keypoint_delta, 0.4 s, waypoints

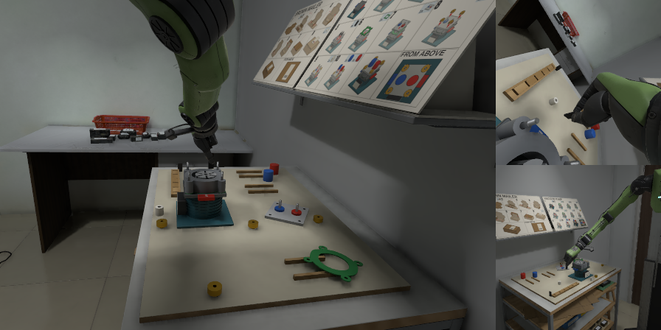R -90 245 824, 31 90 31, -35 -20 92, 0, tips 15 40 125, 16 54 125, 6 45 65, -10 42 57. Base. Camera 1193, 2 30 95, 100 -7 0

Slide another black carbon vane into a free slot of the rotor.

R567467464487508487480512485t500507497i501493498m500500500r500499501 B500500500
